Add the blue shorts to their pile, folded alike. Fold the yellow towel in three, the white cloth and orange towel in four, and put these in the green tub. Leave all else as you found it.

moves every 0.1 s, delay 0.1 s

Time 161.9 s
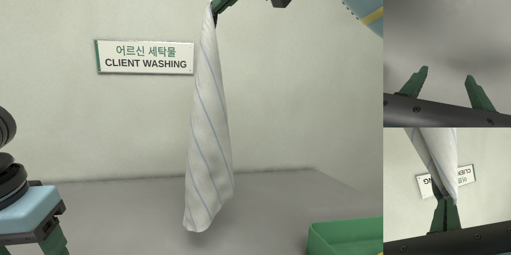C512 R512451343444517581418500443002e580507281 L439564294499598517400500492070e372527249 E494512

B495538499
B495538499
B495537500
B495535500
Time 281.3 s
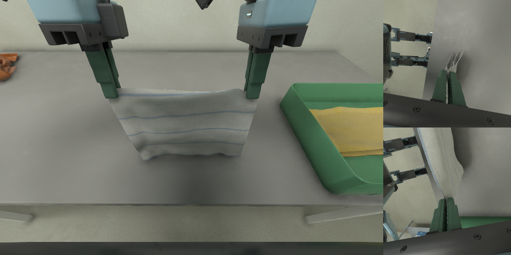C552 R525544302505596474501526597003e589496279 L464544303500597474501526597005e397503279 E500552

R500514522503500500500 L500513523503500500500
R500512524503500500500 L500512524503500500500
R500512525503500500500 L500512525
R500513524503500500500e493506506 L500513524502500500500
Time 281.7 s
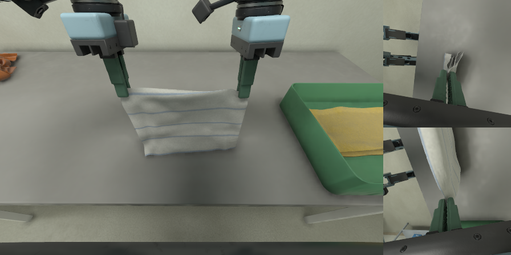C552 R525550312505597477500523597003e586500283 L464550312500597478501522597005e400505282 E500552

R500515522e494506505 L500515522503500500500
R500516520502500500500 L500517520503500500500
R500518519503500500500 L500518519503500500500
R500519519 L500519519
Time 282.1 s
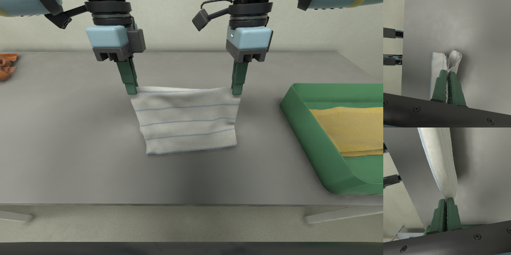C552 R525558322505598481500519598003e583504285 L464558323500598481501519598005e403509285 E500552

R500520518502500500500 L500519518502500500500e506506505
R500520518503500500500 L500520518502500500500
R500520518 L500520518503500500500
R500519518502500500500 L500520518503500500500
